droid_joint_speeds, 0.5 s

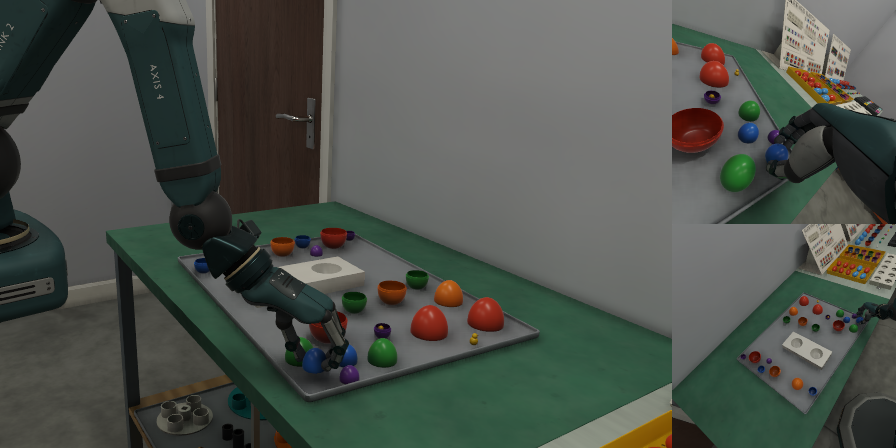R joints 49 28 141 -32 21, 372 -315 39, 26 4 -97, 41 -91 8, 26, tips 16 26 124, 24 66 125, 7 68 125. Torso joints 599. Base. Camera -111 -878 440, 65 71 -28, 75 -67 3

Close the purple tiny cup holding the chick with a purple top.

[-0.21, 0.06, -0.45, 0.40, 0.00, 0.89, 0.000, 0.000, 0.000, 0.000, 0.000, 0.000, 0.000, 0.000, 0.000, 0.000, 0.000, 0.000, 0.000]
